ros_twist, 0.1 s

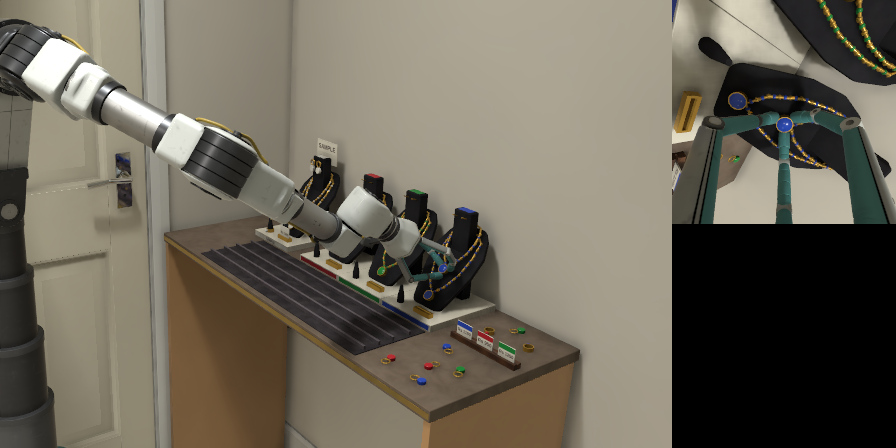R 739 -575 91, 80 -10 -59, 58 -10 81, 17, tips 0 -14 199, 12 8 199, -14 8 199. Base. Camera -541 -1544 722, 66 68 -32, 72 -69 4

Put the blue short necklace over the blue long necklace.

twist: {linear: {x: -0.004, y: 0.001, z: -0.005}, angular: {x: 0.01, y: 0.00, z: 0.04}}
gripper: {position: 0.002}
thumb: {thumb_x: 0.000, thumb_y: -0.020, thumb_z: 0.004}
index: {index_x: 0.021, index_y: 0.021, index_z: 0.013}
middle: {middle_x: -0.031, middle_y: 0.023, middle_z: 0.020}
cmd_vel: {linear: {x: 0.000, y: 0.000}, angular: {z: 0.00}}
